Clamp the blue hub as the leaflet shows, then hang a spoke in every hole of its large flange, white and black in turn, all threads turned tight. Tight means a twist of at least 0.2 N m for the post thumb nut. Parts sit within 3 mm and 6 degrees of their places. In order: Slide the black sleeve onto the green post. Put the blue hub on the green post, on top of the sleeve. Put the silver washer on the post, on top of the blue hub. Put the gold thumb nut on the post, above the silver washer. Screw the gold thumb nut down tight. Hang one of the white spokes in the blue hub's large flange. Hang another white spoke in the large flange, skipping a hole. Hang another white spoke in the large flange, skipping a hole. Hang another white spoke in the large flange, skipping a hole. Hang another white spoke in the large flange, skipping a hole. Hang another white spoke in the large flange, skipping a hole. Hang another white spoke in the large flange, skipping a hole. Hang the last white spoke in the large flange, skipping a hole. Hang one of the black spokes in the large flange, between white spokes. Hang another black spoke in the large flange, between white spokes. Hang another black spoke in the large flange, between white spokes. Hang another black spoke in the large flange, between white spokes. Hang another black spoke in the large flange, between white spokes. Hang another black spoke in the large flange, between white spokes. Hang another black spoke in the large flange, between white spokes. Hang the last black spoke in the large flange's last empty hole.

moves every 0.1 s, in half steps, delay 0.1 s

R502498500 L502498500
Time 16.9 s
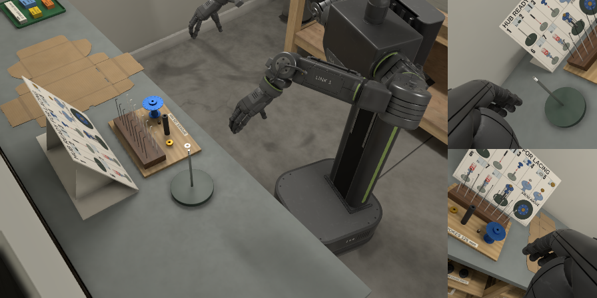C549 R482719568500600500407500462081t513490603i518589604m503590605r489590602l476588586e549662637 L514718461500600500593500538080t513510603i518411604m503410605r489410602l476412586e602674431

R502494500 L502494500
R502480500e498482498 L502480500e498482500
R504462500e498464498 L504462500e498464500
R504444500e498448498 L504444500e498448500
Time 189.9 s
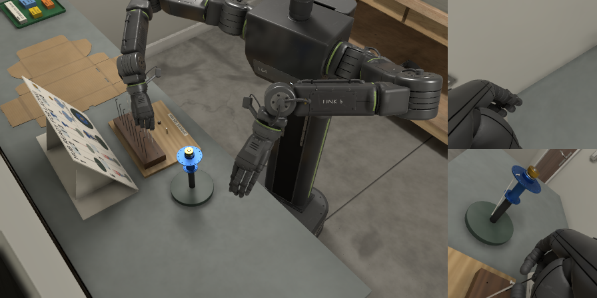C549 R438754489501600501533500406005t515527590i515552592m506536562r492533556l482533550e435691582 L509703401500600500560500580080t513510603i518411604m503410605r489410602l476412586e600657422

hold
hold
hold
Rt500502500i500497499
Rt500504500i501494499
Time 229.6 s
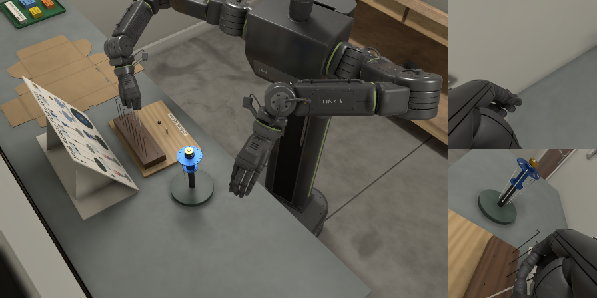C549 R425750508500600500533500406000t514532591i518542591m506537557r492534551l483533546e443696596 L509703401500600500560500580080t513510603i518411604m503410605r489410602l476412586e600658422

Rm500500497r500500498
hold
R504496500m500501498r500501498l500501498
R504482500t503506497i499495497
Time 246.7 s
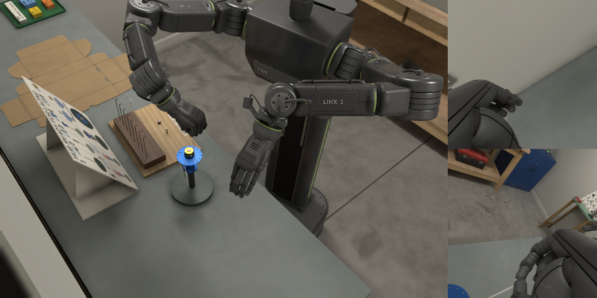C549 R476712444500600500597500476000t514533591i517542591m506537557r492535551l482534546e440672520 L509702401500600500560500580080t513510603i518411604m503410605r489410602l476412586e600657422

hold
hold
hold
hold
hold
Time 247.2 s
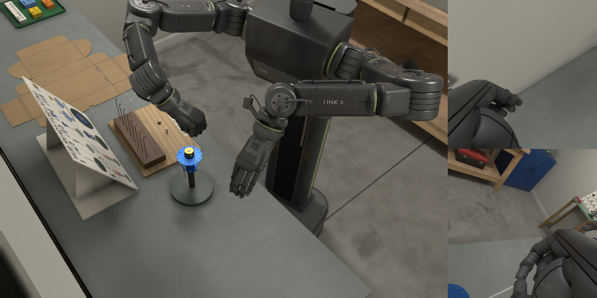C549 R476712444500600500597500476000t514533591i517542591m506537557r492535551l482534546e440672520 L509703401500600500560500580080t513510603i518411604m503410605r489410602l476412586e600657422

hold
R500500506
hold
hold
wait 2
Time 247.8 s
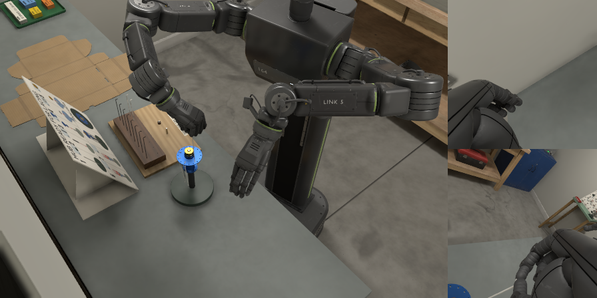C549 R476713445500600500597500476000t514533591i517542591m506537557r492535551l482534546e439673520 L509703401500600500560500580080t513510603i518411604m503410605r489410602l476412586e600657422

R498504508
R494510512
R494514514
R494516510
R498516508
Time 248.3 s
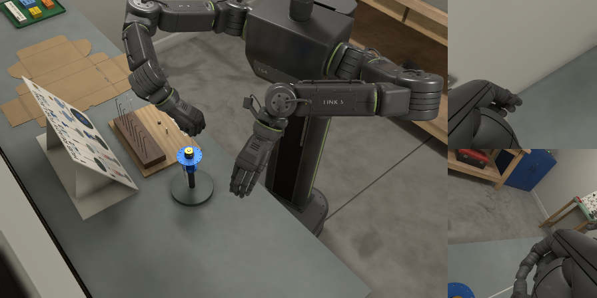C549 R475714446500600500597500476000t514533591i517542591m506537557r492535551l482534546e438674522 L509703401500600500560500580080t513510603i518411604m503410605r489410602l476412586e600657422

R500514504
R502512502
R502508502
R500506502
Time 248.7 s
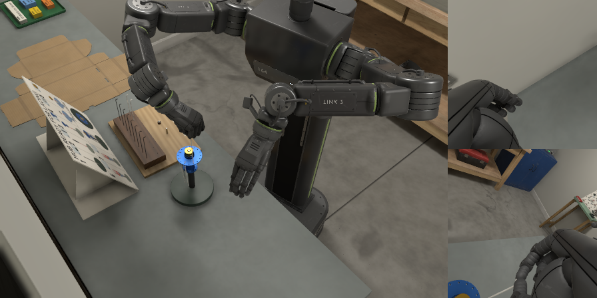C549 R475717446500600500597500476000t514533591i517542591m506537557r492535551l482534546e438675522 L509703401500600500560500580080t513510603i518411604m503410605r489410602l476412586e600657422

hold
hold
hold
R504522502500488504500
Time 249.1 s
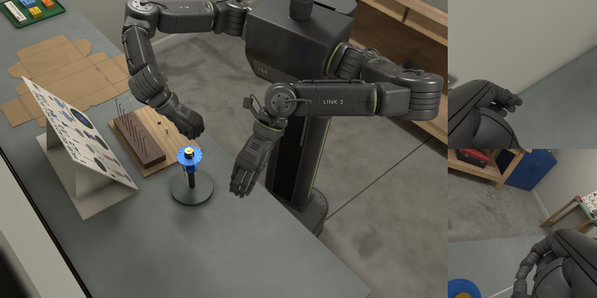C549 R474718446500600500597500476000t514533591i517542591m506537557r492535551l482534546e438675522 L509703401500600500560500580080t513510603i518411604m503410605r489410602l476412586e600657422

R506548500502474510500m500499501r500500501l501499501e511514468
R508580498501446518500m500499502e522520449
R508598496499426522500r500500502e536508429
R506608498499422520500e543502427
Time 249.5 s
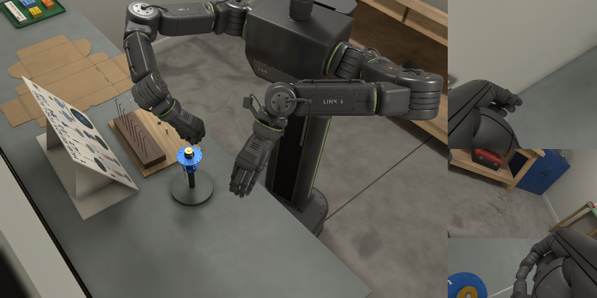C549 R475726446494600500600506495000t514533591i517542591m506536558r492534552l482533547e441678515 L509702401500600500560500580080t513510603i518411604m503410605r489410602l476412586e600657422

R504604500499434516500e540500439
R502584504498458510500e525508459
R500560504t502504498i500497499e513514476
R500532504t501501499i500499499
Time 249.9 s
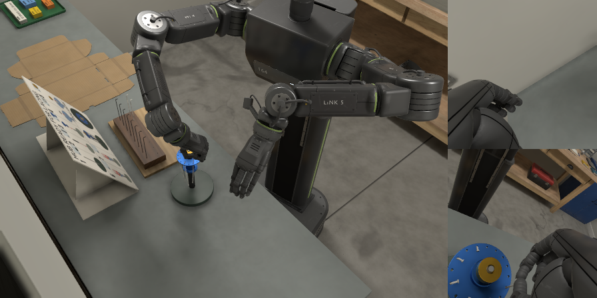C549 R475742445486599497595514529000t515533590i517542591m506536559r492534553l482533547e445678508 L510703401500600500560500580080t513510603i518411604m503410605r489410602l476412586e600657422

Rt500499500i500501500
R500500502t500498500
R502490504500500500500t500498500i500502500
R498468508500502500500t500496500i499506500m500500501l500500501
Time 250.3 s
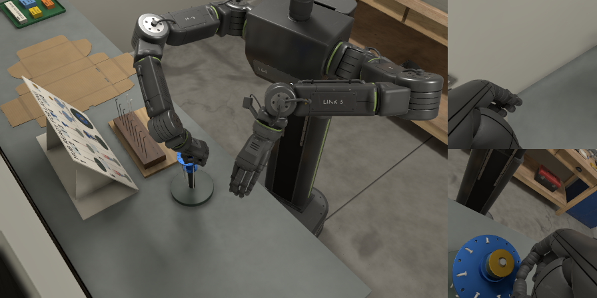C549 R475746445486599495594515531000t514531591i517543591m506536559r492534553l482533547e445679507 L509703401500600500560500580080t513510603i518411604m503410605r489410602l476412586e600657422

R489444518500508498500t500494500i499509500m500500502r500500501
R462438551500528496500t500496500m500500503r500500502l500500501e466468567
R433448588502552496500i499504500l500500501e444468616
R410476617502570494500l500500501e435480656
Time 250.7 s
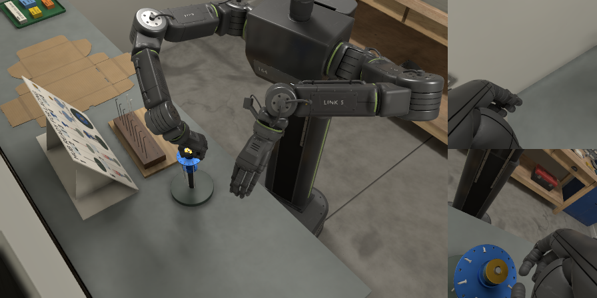C549 R472738450486599497596514523005t514526590i516551591m506536561r492534554l482533548e440674517 L510703401500600500560500580080t513510603i518411604m503410605r489410602l476412586e600657422

R397500633500578492500r500499501l500500501e438504680
R391518636500580490500l500500501e454518687
R389526632498582490500e469540691
R386528626498582492500e488556684
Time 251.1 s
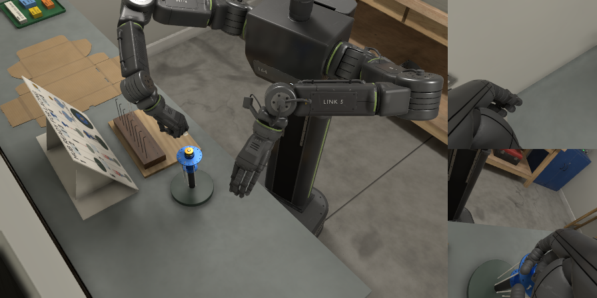C549 R457737468489599501598511485006t514526590i515552591m506536562r492534555l482533549e433674540 L509703401500600500560500580080t513510603i518411604m503410605r489410602l476412586e600657422

R384528622498580492500
R392526614498574494500
R406524607498566494500
R427522596498556496500
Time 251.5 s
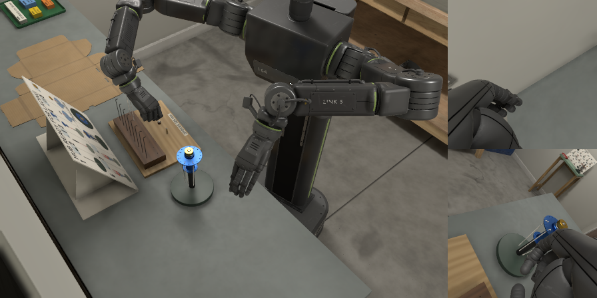C549 R437742489496600503581505442006t514526590i515552591m506536562r492533555l482533550e432684571 L509703402500600500560500580080t513510603i518411604m503410605r489410602l476412586e600658422

R443518586500548498500
R455516579500542500500
R461514575500538500500
R463514573498538500500
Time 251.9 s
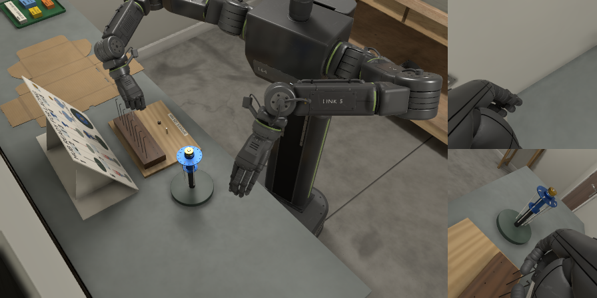C549 R425746506499600502558502418006t514526590i515552591m506536562r492533555l482533550e440694591 L509703402500600500560500580080t513510603i518411604m503410605r489410602l476412586e600658422

R464514571498538500500
R466512567498536500500
R472510559498530500500
R483508539498520500500
